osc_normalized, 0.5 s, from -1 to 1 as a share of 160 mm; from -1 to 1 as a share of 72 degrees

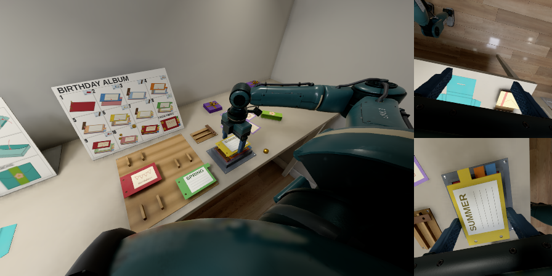R 375 -346 65, -1 0 -100, -100 -1 1, 85. L 164 571 236, 0 0 -100, 0 100 0, 110. Base. Head -33 44. Camera 98 -44 474, 61 -39 -70, -54 -84 0

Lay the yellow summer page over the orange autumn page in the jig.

[-0.007, 0.002, -0.057, 0.000, 0.000, 0.000, -0.50, 0.000, 0.000, 0.000, 0.000, 0.000, 0.000, -1.00, 0.000, 0.000, 0.000, 0.000, 0.000]
